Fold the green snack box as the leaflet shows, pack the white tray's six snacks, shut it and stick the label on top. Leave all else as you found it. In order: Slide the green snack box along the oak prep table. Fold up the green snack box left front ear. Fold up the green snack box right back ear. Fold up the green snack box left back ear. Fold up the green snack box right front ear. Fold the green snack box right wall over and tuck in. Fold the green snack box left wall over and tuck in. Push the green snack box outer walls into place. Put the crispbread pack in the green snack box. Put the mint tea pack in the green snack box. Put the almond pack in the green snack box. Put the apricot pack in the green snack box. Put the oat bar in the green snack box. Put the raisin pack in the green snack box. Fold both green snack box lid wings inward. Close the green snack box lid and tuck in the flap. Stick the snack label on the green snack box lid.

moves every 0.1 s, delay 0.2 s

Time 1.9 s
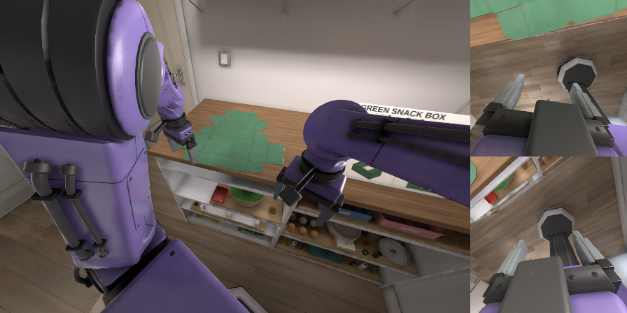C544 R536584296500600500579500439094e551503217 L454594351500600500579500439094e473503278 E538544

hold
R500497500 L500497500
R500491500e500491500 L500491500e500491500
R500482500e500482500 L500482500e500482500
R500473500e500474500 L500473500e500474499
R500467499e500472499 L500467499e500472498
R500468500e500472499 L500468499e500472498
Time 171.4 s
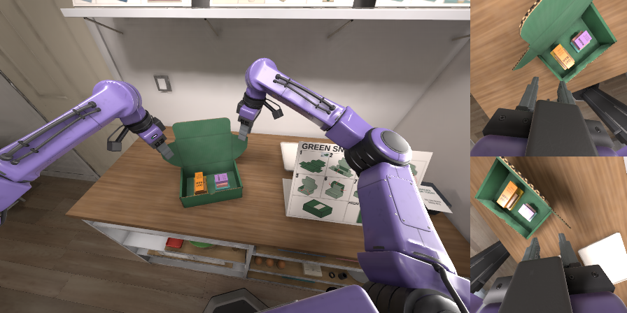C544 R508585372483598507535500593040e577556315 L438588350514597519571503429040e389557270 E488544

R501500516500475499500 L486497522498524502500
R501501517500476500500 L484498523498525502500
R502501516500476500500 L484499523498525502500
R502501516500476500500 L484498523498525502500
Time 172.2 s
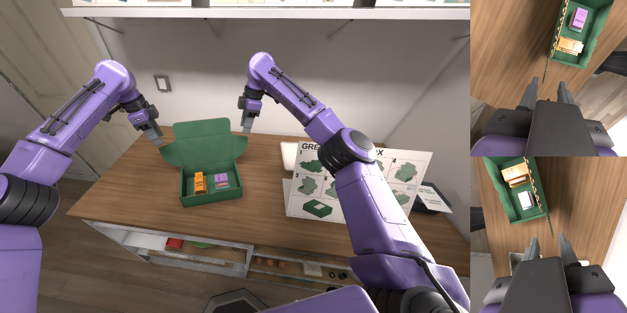C544 R508585382483598497484500599040e564558317 L429585364518598505526500403040e403557282 E488544

R501499500501499500500
hold
hold
hold
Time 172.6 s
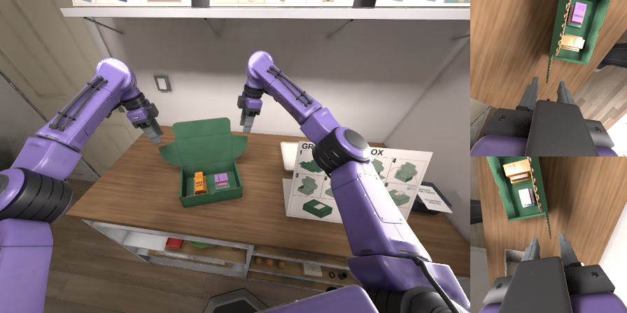C544 R508585383483599496479500598040e560558318 L428585365517599503521500402040e408557284 E488544

R495522499500500500496 L504522499500499500496e489515497
R492541497500499500500e510525503 L507542497e482526495
R491548496e510529504 L508549497e482529495
R493539498 L506539499
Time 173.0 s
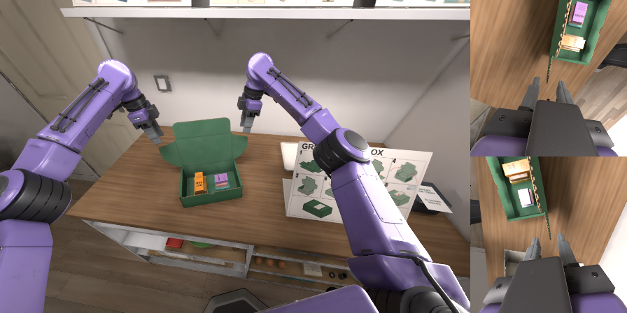C544 R508588383483599497479500598036e561559318 L428588365517599503521500402036e407557284 E488544

R496522499 L504522500
R498510498
hold
R500500499500500500464 L500500499501500500464
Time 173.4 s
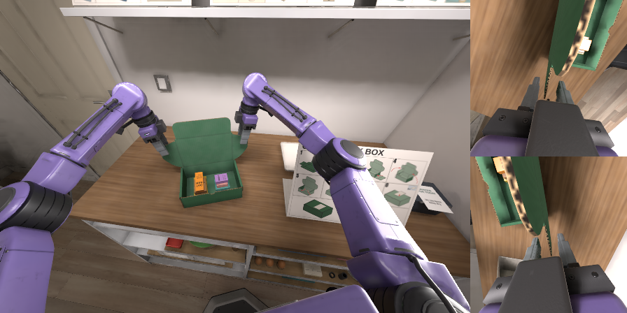C544 R506600382483599496478500597036e564566318 L430601364517599503522500402036e403565282 E488544

hold
hold
hold
R499501500500501500500 L501502500499498500500
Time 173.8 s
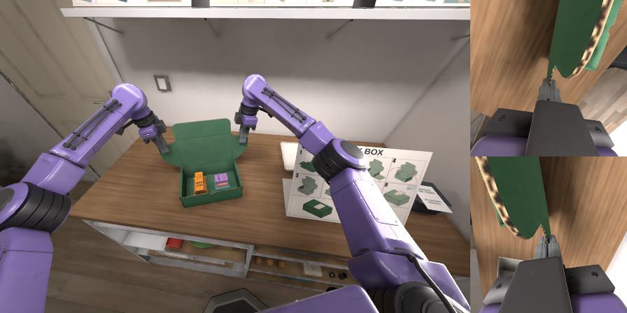C544 R506600382483599496478500597002e564567319 L430600365517598504522501402002e403565283 E488544

R500501497501508500500 L501502497500492500500
R500502493502515501500 L503503493501485500500
R500503490503521501500 L504503490502479500500
R500503488503523501500 L504504489502477500500e479502485
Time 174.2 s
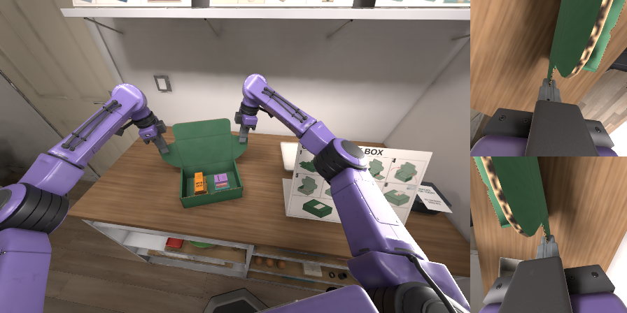C544 R506600381483598497482500598002e564567319 L430600364516598506526501403002e402565282 E488544

R500504489503524502500 L505504489502476499500e482502488
R499504489502524502500 L505504490502476499500
R498504489502524502500e520502495 L506505491502475499500
R498504490502524502500e516501496 L506505491502475498500
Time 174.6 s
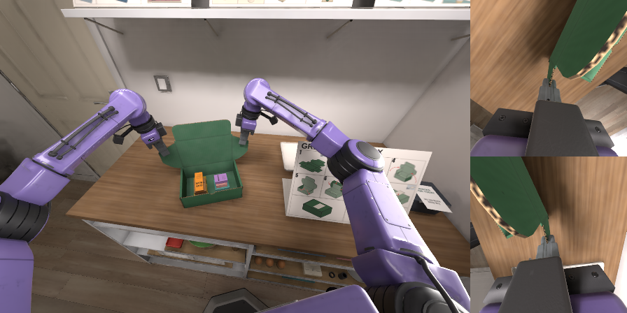C544 R506600377482598507511495599002e575566317 L432600360513598515552506415002e393565277 E488544

R497504490502524502500e514499496 L507505492502475498500
R496504490502524502500e514498495 L507505492502475498500
R496504490502525502500e511496496 L507505493502475498500
R495504491502525503500e509498497 L508505493502476498500
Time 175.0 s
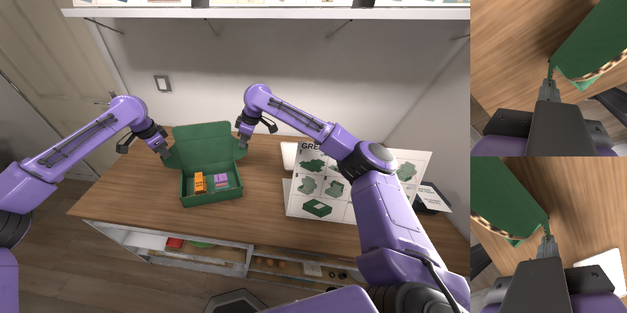C544 R506601374482597514534493594002e579566316 L433601358510597521571508430002e390564274 E488544

R495505490503524503500 L508505493503476498500
R495505490504523504500 L509506492504476498500
R495506489504523504500 L509506492505476498500e495499495
R494506489504523504500 L509507492505476497500e496500496
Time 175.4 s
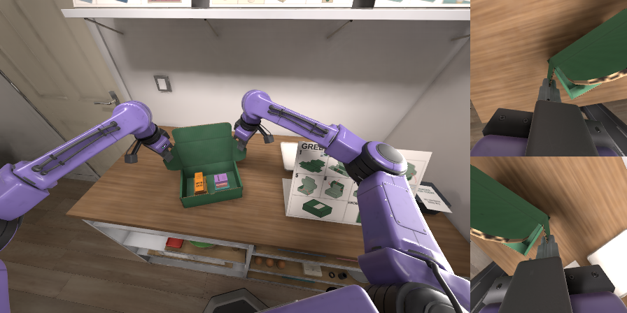C544 R504602370483596523561492579002e584566314 L436602354505596529589509455002e387562271 E488544

R494506490504523505500 L509507493506477497500
R494506490505523505500 L509507494506477497500
R493507491505523505500 L510507495506477496500
R493506491504523506500 L510507495506477496500
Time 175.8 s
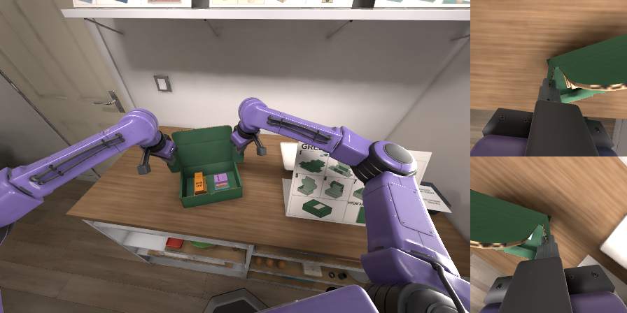C544 R503603366484593533580492560002e586564313 L440603352499593537598509481002e385562269 E488544

R493506492504523506500e499497500 L510507496506477495500
R493507493504522507500e497499501 L509507496506477495500
R492507493504522507500e495500502 L509507497507477494500
R494507494505522508500 L509508497508478495500
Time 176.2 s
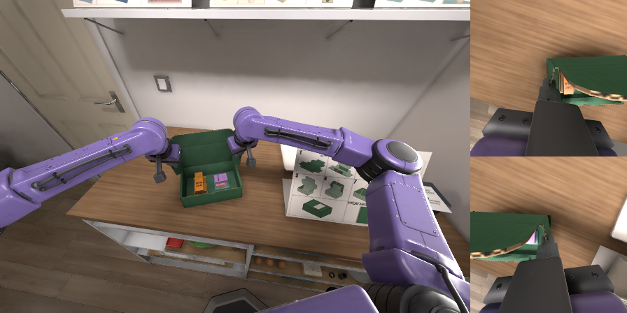C544 R501604363487590541592495540002e587562313 L442604350494590542600505504002e386560269 E488544

R496511491509517508500 L508511494512483497500
R499514489515510507500 L505515490516490500500e494506495
R501518487519505506500 L504518487520495502500e490513492
R503520485520502505500 L503520485521498503500
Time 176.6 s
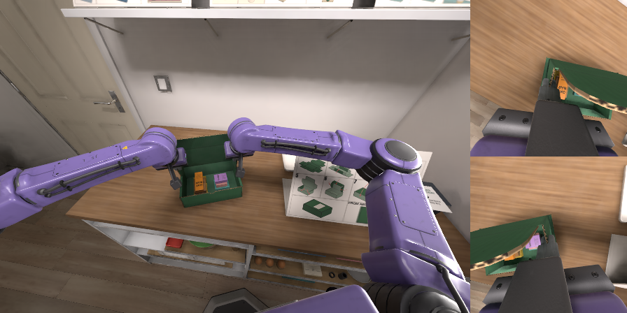C544 R499606360489585551598502518002e586562313 L445606348487585551597499526002e387558269 E488544

R503521485521501505500 L503521485521499504500
R504522486521500505500 L503522486521500504500
R504523488522500505500e508525498 L503523488522500505500
R503523490522500505500 L502524489522499505500
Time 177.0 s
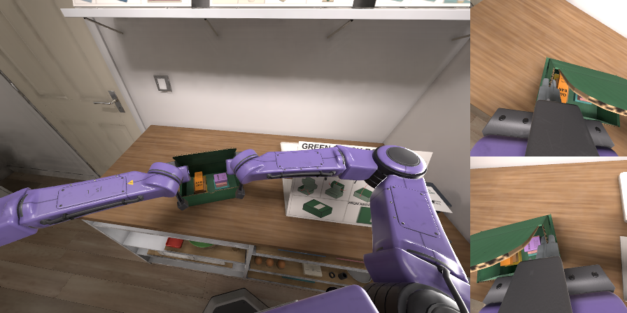C544 R500612356485569571598504517002e591566311 L447612344483569570596496527002e383563266 E488544

R502524491522500506500 L502524491522499504500
R502523492520500506500 L502523493521500504500
R501517494514500504500 L502517495515500503500
R501510496508500502526 L501510497508500502526
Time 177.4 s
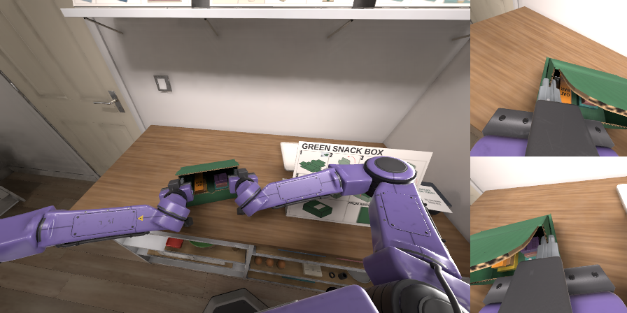C544 R501619352482547586598505518002e593574311 L447619340479547586596495526002e382570266 E488544

hold
hold
R500500500499500500500 L500500499
hold
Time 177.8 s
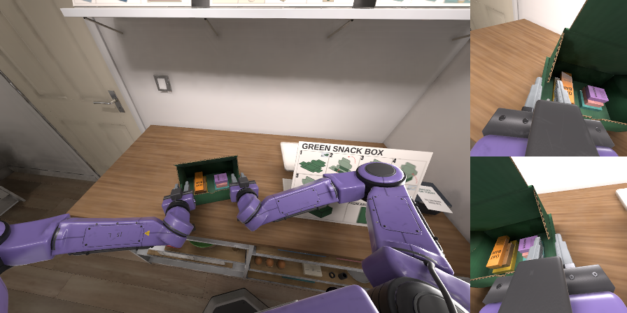C544 R501623351480537591598506519028e592579311 L448623339478537590597495525028e384574267 E488544

hold
hold
hold
hold
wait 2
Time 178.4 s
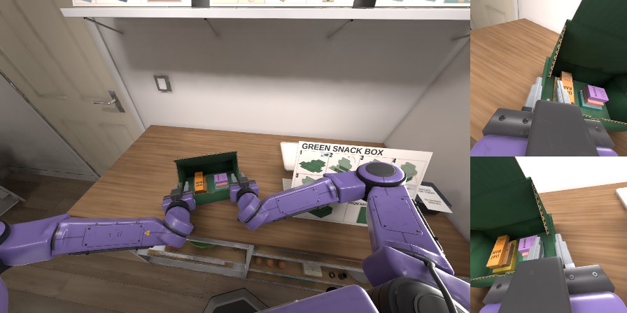C544 R501623351480538591598506519028e592579310 L448623339478538590597495526028e384574267 E488544

hold
R504497484495498496500 L503497484494502501500
R511494472490496491500 L502494470487504504500e489491489
R527492478487493486500 L486493469482507507500
R541492494486492483540 L466494478481508509532
R543491509488490482540 L456495494482510511500
R535489515489489482540 L458495505483511512500
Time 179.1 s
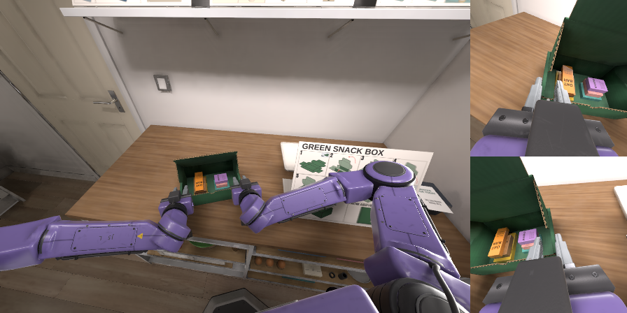C544 R506621345480548585597498523029e600574306 L446621332481548585598502521028e378570260 E488544

R523486514492486482526 L467495514485513514500
R514486512493485482500 L474494520487514515500
R508485510495484482500 L479494523488515515500e497491492
R505484510495484483500 L481493525489516515500
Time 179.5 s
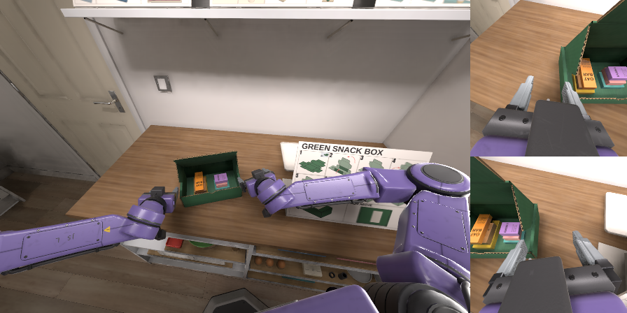C544 R516618349481560578592484535094e608568299 L434620332483560578598516509060e373565250 E488544

R503483510495484483500e500491498 L482493525489516515500
R503483510495484482500 L482492526489516515500
R503483510495484482500 L483493526489516516500
R503483510496484482500 L484493527490516515534
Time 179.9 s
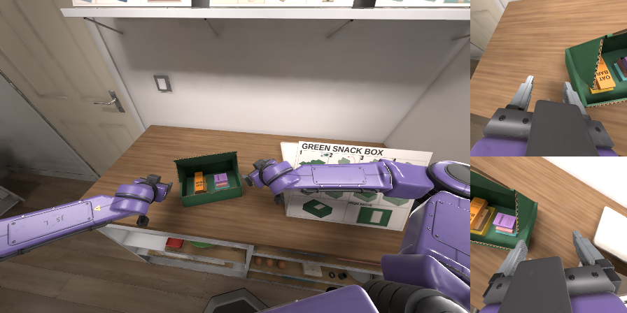C544 R518613352480568570580469552094e611564297 L428618340485567573594533489060e372562248 E488544

R502483509496484482500 L487495527491518513500
R501483508496484482500 L488496528493519511500
R498484507495483483500 L491498529495522508500
R496486506495483483500 L493499529497523507500
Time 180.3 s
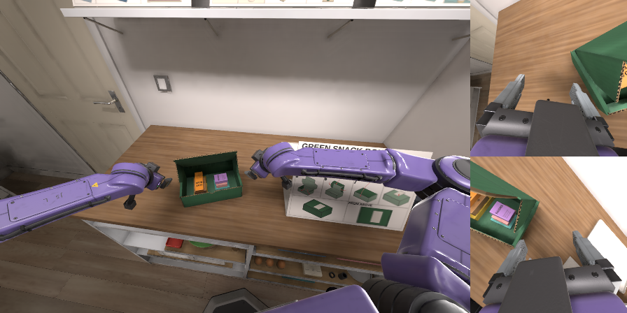C544 R519608355483576563561458567094e609561297 L422616349486573567583545468094e374559251 E488544

R494487505495482485500 L495500530497524505500e503506508
R492488503494481486500 L495501530498524505500
R490489502494480487500 L495501530498524505500
R488490501494480487500 L496501530498524505500
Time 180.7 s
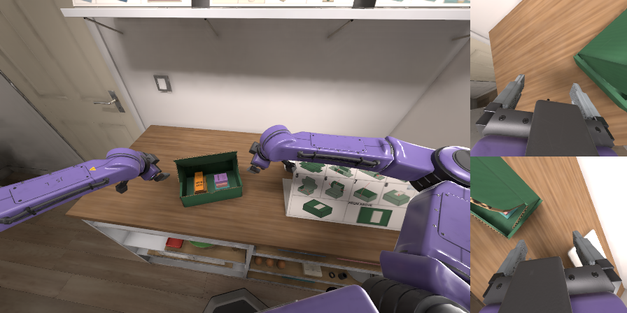C544 R518602357486582555535452580094e604555300 L420616359498576564566549443094e376559255 E488544

R487491500494480487500e481494512 L496501530498524505500
R486491499494480487500 L497501529497524505500
R485492498494480487500 L499501527498524505500
R483493498494481488500 L505501525498524505500
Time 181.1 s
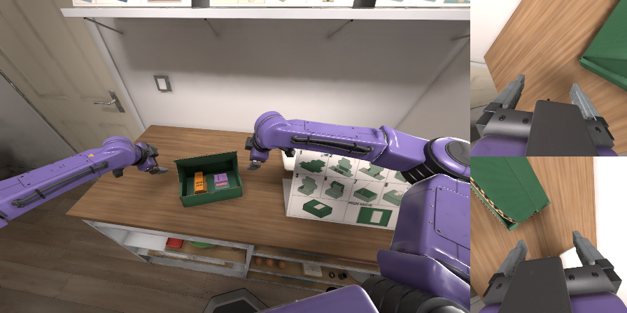C544 R515599358487587547512454588094e600553303 L418616368509578562548551428094e378560259 E488544

R475493496495484490500 L518501525499519504500
R464493494496488493500 L532501525499514502500
R451496491498493496500e455489517 L549502522e530503530
R441499489499497498500e447490517 L559502519e532501529
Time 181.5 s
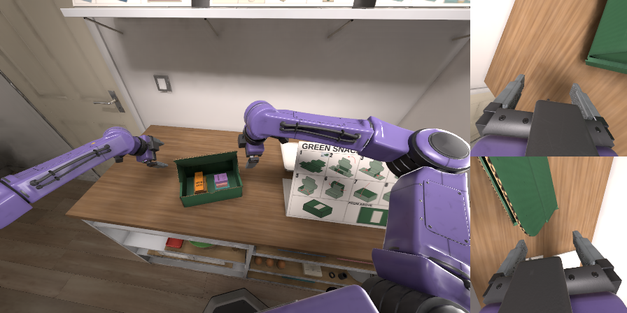C544 R509597357490592539486460591094e593551306 L419616377520581555525550417094e384563267 E488544

R434502486e442492516 L566506515e535500528
R434503486e442493512 L567511514e538501528
R452503489 L567517514e542505529
R473502494 L562520514e543508527
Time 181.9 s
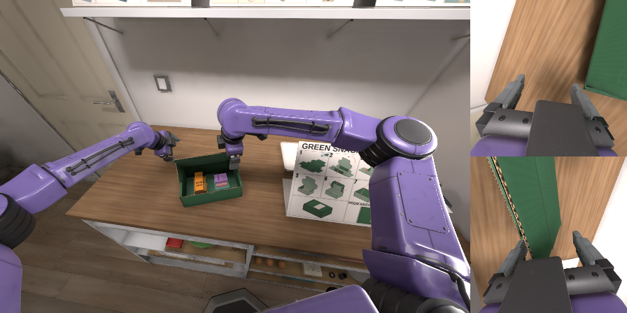C544 R489596353492593536479463591094e572546313 L439618384523581553520550415094e397564279 E488544

L545516511
L526509506
L509503502
hold
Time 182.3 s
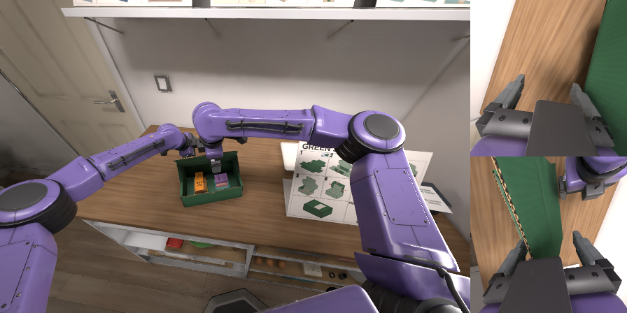C544 R480597351492593536479463591094e566546313 L457623388523581553520549415094e407566285 E488544

hold
hold
R499500513 L501502499500501501500
R496500523 L502504498
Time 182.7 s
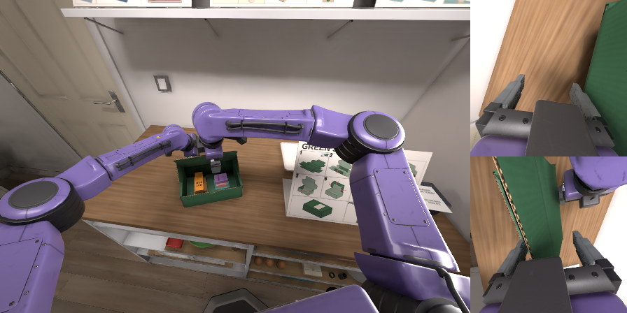C544 R480597351492593536479463590094e566546314 L459624389523581554520550416094e409566286 E488544

R495504524502501500500 L502504498
R496510515505501501500
R500519497511501502500e509506501 L500502499
R504526482518500504500e518507500
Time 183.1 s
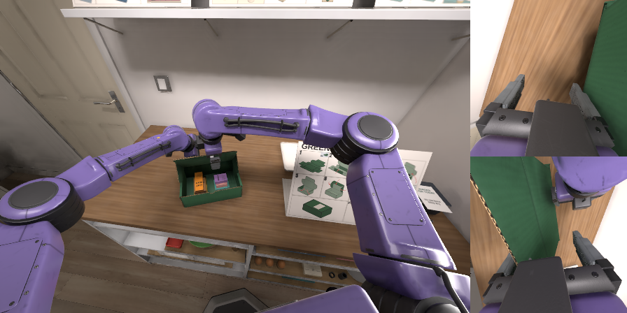C544 R478598357492593537480462590094e563547314 L459625389523581553519550416093e408566286 E488544

R506536473522500505500e519508500
R506542474524500505500e514508501
R504540484524500505500e505511503
R501534497524500505500
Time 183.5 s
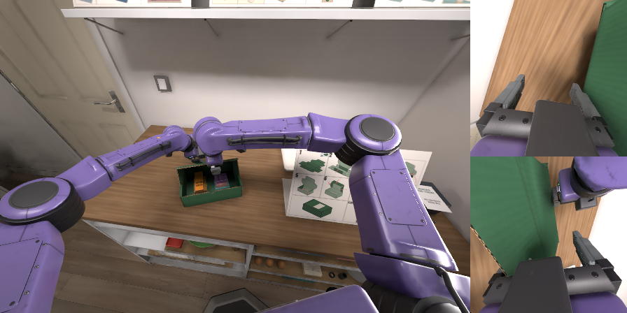C544 R479603353489585551482448583094e567548315 L459624389523581554519551416093e408566286 E488544

R498525513524500505500
R495517527525500505500
R492508539525501505500
R490499548525501505500e486517506
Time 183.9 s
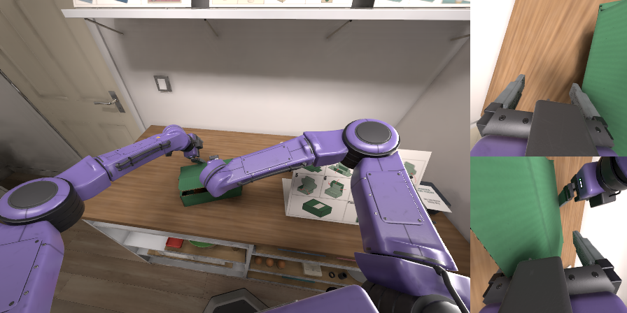C544 R480615350483566573485425564094e568553316 L458624389523581554518551416092e408566287 E488544

R490491547525501505500
R494486537523501505500
R500484508511501502500
R506483478497500499500
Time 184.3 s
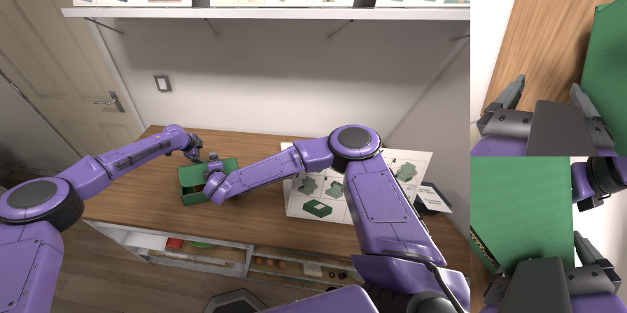C544 R477615361480546587490411545094e565556317 L459624389523581553518550415092e408566286 E488544

R510475458488500498500e517479493
R511467452486500497500
R511459453487500497500
R510456456487500497478 L501504500
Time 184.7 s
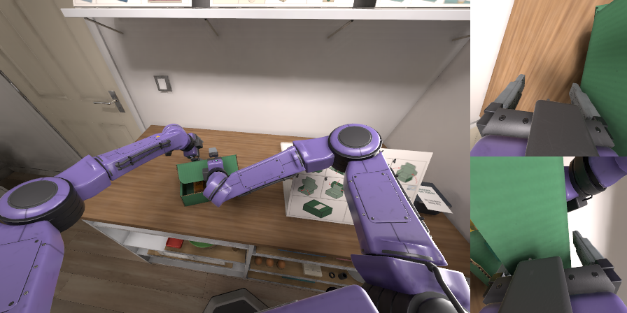C544 R478610359480542589491409541094e566554316 L459624389523582553519550415093e409566286 E488544

R508455460486500497500e513468484
R506458466485501496500e510473486 L500502500
R504464478482501495500
R501471492480500495500
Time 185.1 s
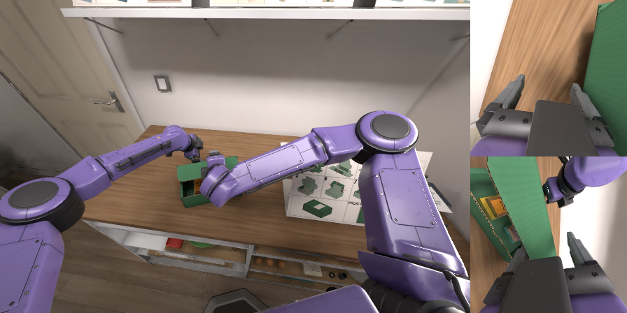C544 R481596344481555582489416553072e572544312 L459625388523582553518550415093e408566286 E488544

R496479516481500496500
R493490533484500497500e495508505
R494511526e494514508
R499532506e498517509
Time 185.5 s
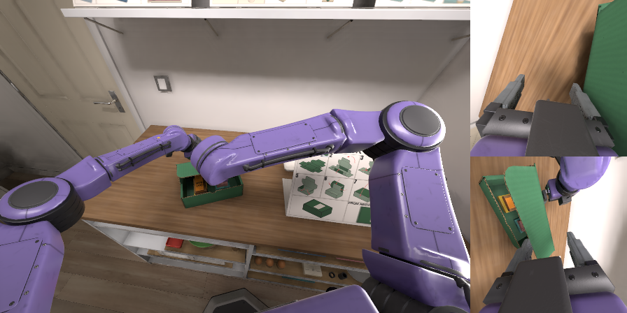C544 R482585341485571569485429569072e573539309 L459625388523581553519550415094e408566286 E488544

R502547489e500517508
R503552484e500518508 L500500499
R502548492
R500540502
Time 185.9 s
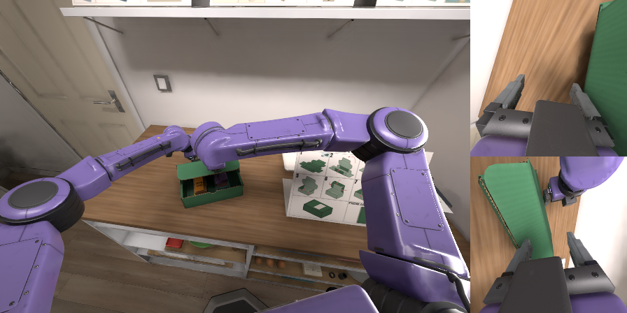C544 R481592345487577563484436575072e572543311 L459625388523582553519550415094e408566285 E488544

R498529511
R497523514
R497521513
R498522509500500500471e497515505
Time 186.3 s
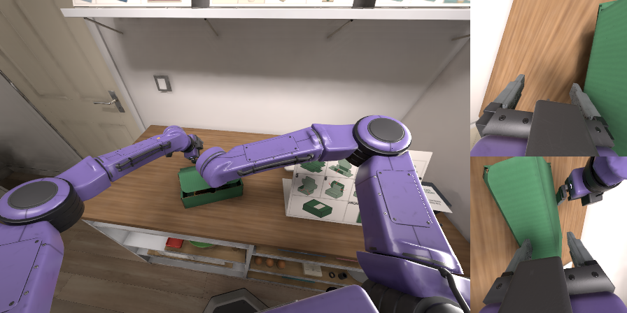C544 R481606345486576563484436575072e571549314 L459625388523581553519550415094e408566286 E488544

R500520503
R501517497
R502516493
R502517492500500500500
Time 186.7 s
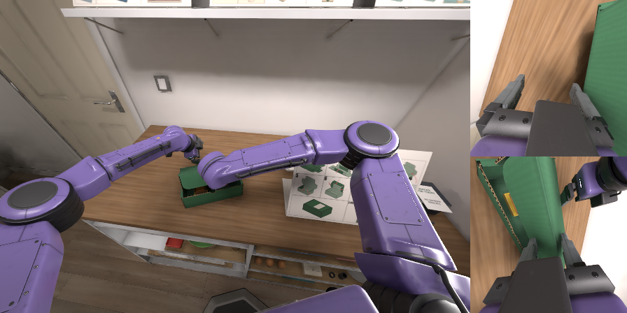C544 R480612347486577563484436575044e570553316 L459625388523581553519550416094e408566286 E488544

R502517492
R502515492
R501512495
R501510495500500500522
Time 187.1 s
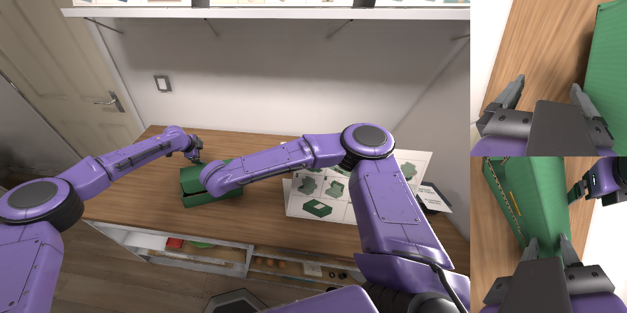C544 R481617345486576563483436575044e569554316 L459625388523581553518550415094e408566286 E488544

R502513492
R503518487e498508502
R503524487e496512503
R502528489e496515504
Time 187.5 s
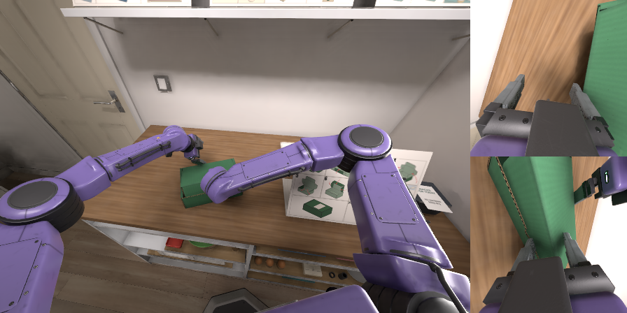C544 R481621343486576563483435575066e569555316 L459625388523582553518550415094e408566286 E488544

R502528493e496516504
R501526496499500500500 L501500500
R501518498
R500510499 L500500500
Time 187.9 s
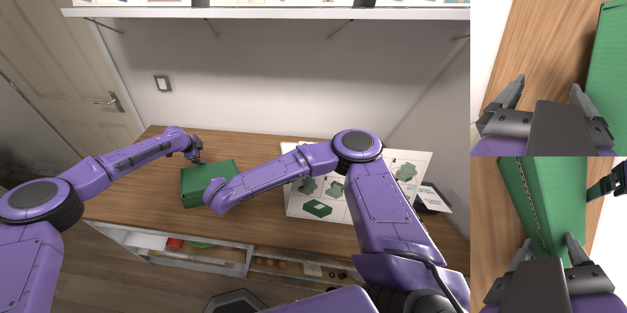C544 R482629339486576563484435574066e568560317 L459625388523581553519550415094e408566286 E488544

hold
hold
hold
R503481491501503496500 L496480490496500499500
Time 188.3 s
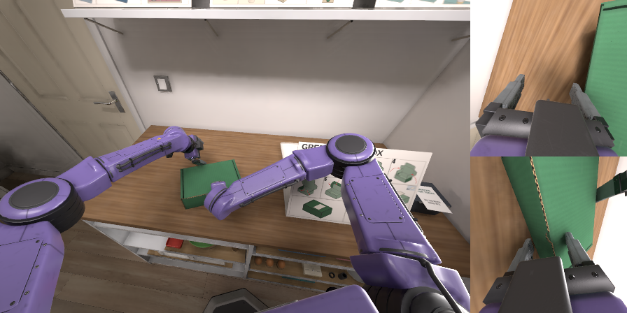C544 R482634339486576563484435575067e567562318 L459626388523581553519550415094e408566286 E488544

R507460484502506493464 L491462480492500497460e484481489
R513440484504509490500 L482449469489500496460e476477485
R519433489504510489500 L473452462487500496460e471481480
R525432499504511488500 L461466459486501496460
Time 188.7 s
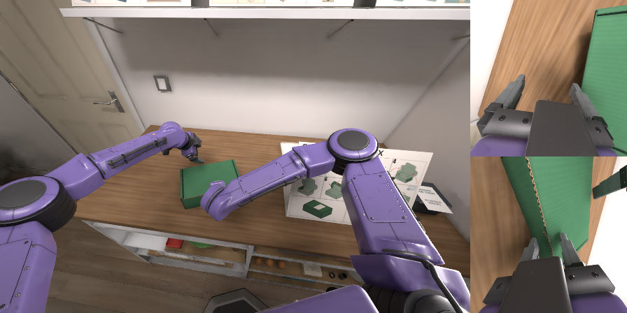C544 R484625335493576565484435574031e565554316 L457617383525584548520544413061e404561282 E488544

R529434506504511488500e507454480 L452481459486501496460
R531434511504511488500e509457478 L446492458486501496478
R529437511504510489500e510463478 L443497457486501496500
R521453508503507492500 L442498456487501497500
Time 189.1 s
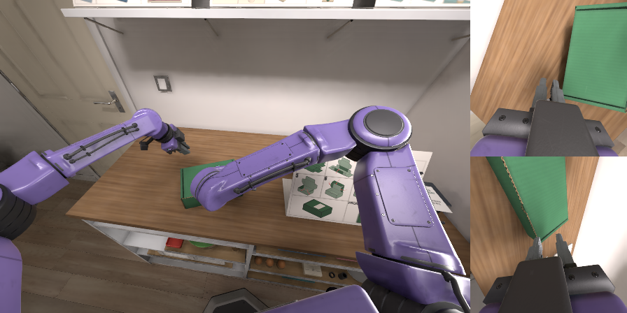C544 R493603336510573568484434573031e567539310 L443608370529589536521530407000e393558274 E488544

L442499456487500497500
L442499457487500497500
R502497501500501499500 L441499457486500496500
L441499457486501496500e479504471
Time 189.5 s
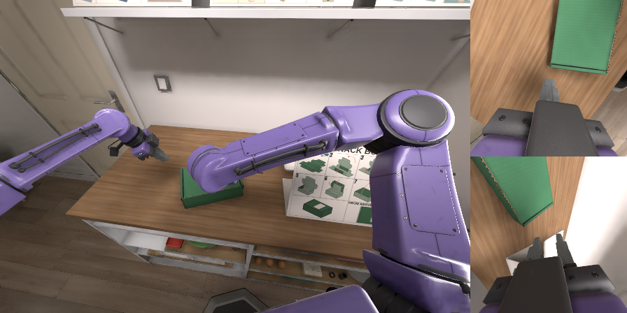C544 R498592338519570569484433572031e569533307 L427607358532592525522518404000e384558266 E488544

R500499500 L444499459487501496500e482505474
L460498470490501497500
L478499483
hold
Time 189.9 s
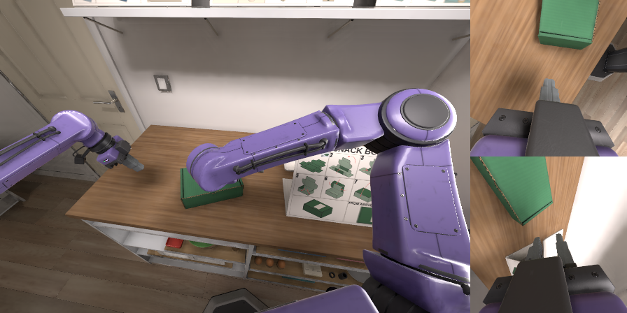C544 R498591338520570569484433573031e569532306 L407606344537592511522503402000e376559255 E488544

hold
hold
hold
B500500497
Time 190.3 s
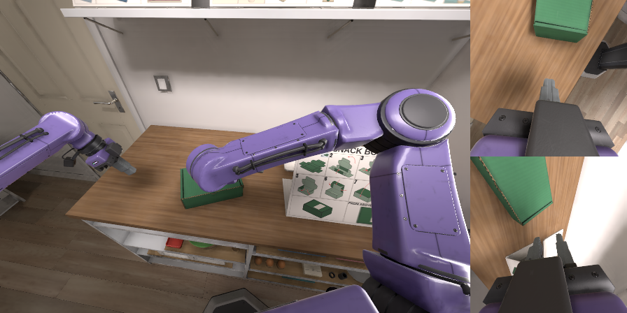C544 R498592338520570569484433573031e568532306 L405607342537592508521500402000e375559254 E488544

B500500490
B500500478
R502500501 B500500466
L502500501 B500500456
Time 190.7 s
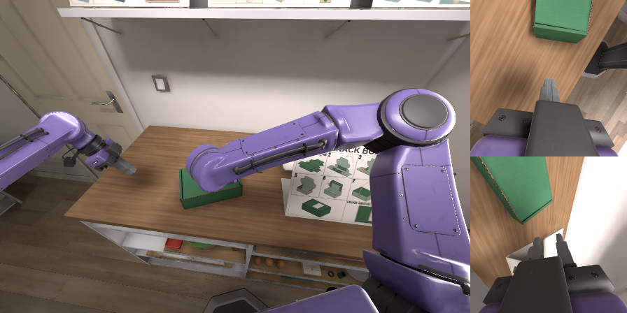C544 R498591338520570569484433572031e569532306 L405607342537592508521500402000e376559254 E488544

L502500501 B500500446
R502500500 L502500501 B500500438
B500500430
B500500425
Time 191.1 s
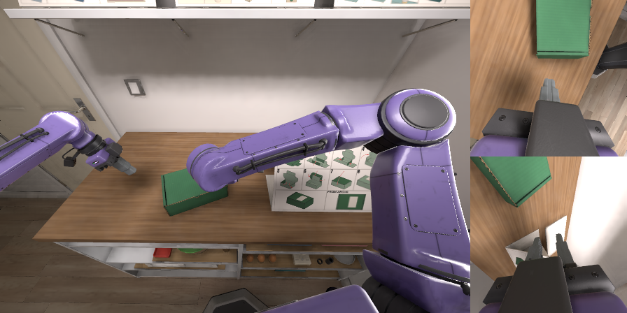C544 R498592338520570569484433573031e567532308 L405607342537592508521500402000e375559251 E488544

B500500420
B500500417
R501500499 B500500416
B500500417
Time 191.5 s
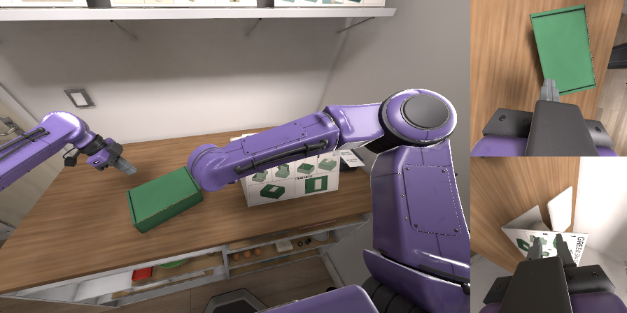C544 R499592338520570569484433573031e566532308 L405607342537593508521500402000e375559251 E488544

B500500420
B500500423
B500500429
B500500436
